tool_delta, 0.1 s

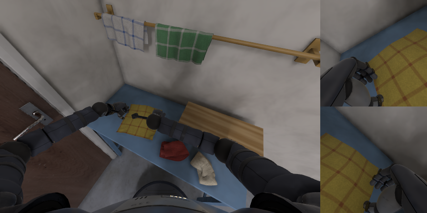R -32 662 397, -7 100 5, 22 -4 97, 36, tips 15 21 125, 21 72 125, 4 72 125, -13 73 122, -28 75 109. L -231 662 447, 9 100 1, -28 3 -96, 36, tips 15 -21 124, 21 -72 125, 4 -72 125, -12 -73 122, -28 -75 109. Base. Head 0 52. Camera 719, 0 79 61, 100 0 0

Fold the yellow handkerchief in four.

R499506517500500501501t500500500i500500500m500500500r500500500l500500500 L498493516500500500499t500500500i500500500m500499500r500500500l500500500 B500500500
